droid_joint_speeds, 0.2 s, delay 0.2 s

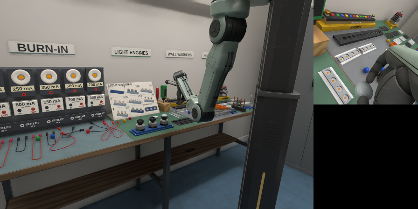R joints 44 12 113 -27 -93 44, 412 -432 912, 9 -6 -99, -9 -99 5, 17, tips 23 30 129, 24 80 131, 8 54 77, -14 51 67. Torso joints 645. Base. Camera -24 826 1233, 44 -86 -24, -89 -46 2

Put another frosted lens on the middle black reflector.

[-0.47, -0.24, 0.33, -0.14, -0.16, 0.18, 0.98, 0.000, 0.000, 0.000, 0.000, 0.000, 0.000, 0.000, 0.000, 0.000, 0.000, 0.000, 0.000, 0.000, 0.000, 0.000, 0.00]
